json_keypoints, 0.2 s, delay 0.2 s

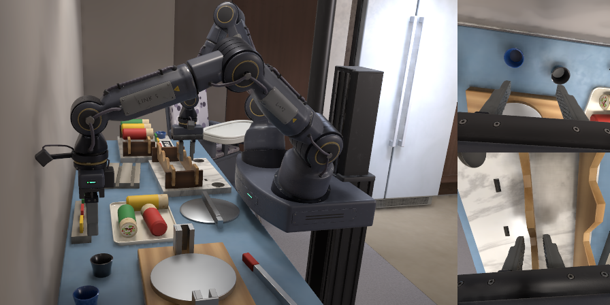R 288 -361 85, 0 0 -100, 100 4 0, 28. L 614 320 172, 0 0 -100, 5 -100 0, 69. Base. Camera 591 1203 590, -27 -92 -29, -96 27 6
{"right": {"points": [288.8, -361.4, 205.0, 264.5, -362.2, 85.1, 312.2, -360.2, 84.9]}, "left": {"points": [613.2, 319.7, 292.1, 615.6, 275.3, 172.1, 611.5, 364.3, 172.2]}, "base": [0.0, 0.0, 0.000]}

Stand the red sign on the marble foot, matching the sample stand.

{"right": {"points": [288.8, -361.0, 274.3, 264.6, -361.7, 154.3, 312.2, -359.7, 154.2]}, "left": {"points": [612.8, 320.0, 292.3, 615.2, 275.5, 172.3, 611.1, 364.6, 172.3]}}
